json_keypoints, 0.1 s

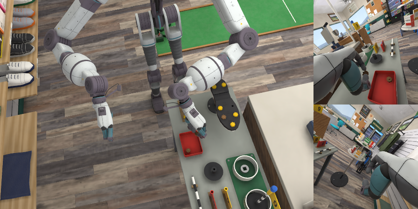R 664 -415 992, 36 -7 -93, 93 -7 37, 13, tips 24 35 134, 26 82 136, 9 54 93. L 725 -2 872, 27 6 -96, -83 -49 -26, 8, tips 24 -37 133, 27 -74 136, 9 -56 79. Base. Camera 1260 -233 2255, -48 5 -88, 25 97 -8
{"right": {"points": [620.7, -406.3, 1103.0, 649.0, -413.7, 985.5, 679.6, -416.1, 997.6], "thumb": [24.5, 34.5, 133.6], "index": [25.6, 81.8, 135.7], "middle": [8.7, 54.1, 92.7]}, "left": {"points": [692.7, -9.0, 987.3, 713.0, -8.6, 868.2, 736.2, 5.0, 875.5], "thumb": [24.3, -36.7, 133.1], "index": [26.7, -74.3, 136.1], "middle": [9.0, -55.6, 79.2]}, "base": [0.0, 0.0, 0.000]}

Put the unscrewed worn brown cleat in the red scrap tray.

{"right": {"points": [620.1, -406.2, 1103.4, 648.4, -413.3, 985.9, 679.3, -415.6, 998.2], "thumb": [24.4, 34.6, 133.7], "index": [25.5, 80.9, 135.6], "middle": [8.7, 54.1, 92.5]}, "left": {"points": [704.9, -36.7, 959.4, 723.9, -29.3, 840.7, 741.1, -20.3, 845.7], "thumb": [24.3, -43.8, 130.3], "index": [28.0, -67.3, 132.2], "middle": [9.0, -55.6, 79.1]}}
